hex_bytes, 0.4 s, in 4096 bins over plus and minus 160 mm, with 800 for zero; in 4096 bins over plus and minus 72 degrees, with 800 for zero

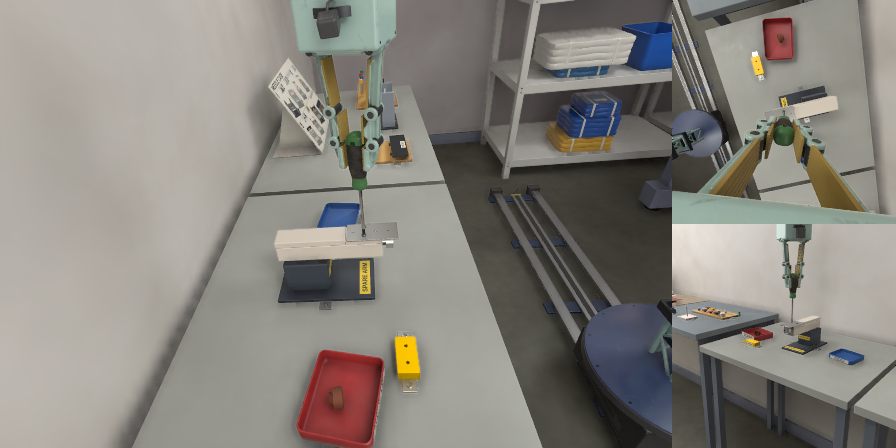R 5 266 565, 0 100 0, -91 0 42, 30. Camera 570, -7 58 81, 99 11 0

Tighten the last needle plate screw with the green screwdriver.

7F68048017FC7FDBD9E02
